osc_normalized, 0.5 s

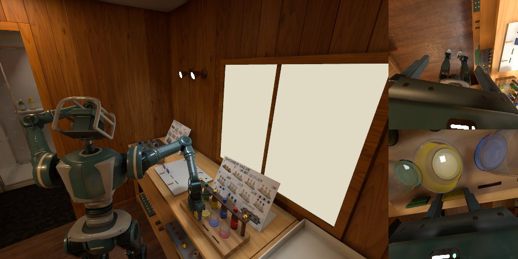R -44 -531 59, 2 -3 -100, -90 -43 0, 49. L 400 117 435, 0 0 -100, 0 -100 0, 110. Base. Camera -834 -391 893, 93 -15 -34, -16 -99 0

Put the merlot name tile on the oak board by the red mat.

[-0.002, 0.004, 0.017, 0.008, 0.003, 0.000, -0.19, 0.000, 0.000, 0.000, 0.000, 0.000, 0.000, -1.00, 0.000, 0.000, 0.000]
